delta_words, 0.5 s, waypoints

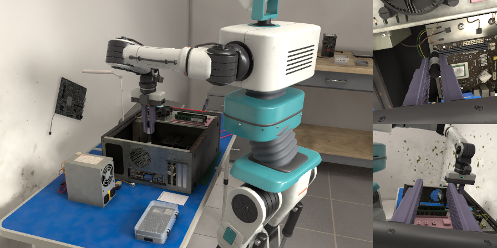R 122 386 1603, -49 -1 -87, -87 0 49, 42. L -147 586 1380, -1 100 1, 93 1 -36, 17. Base. Camera 739, 0 38 93, 100 -1 0

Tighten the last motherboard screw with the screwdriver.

R right 0 L down 1 near 1 cw 61 close 17 B500500500
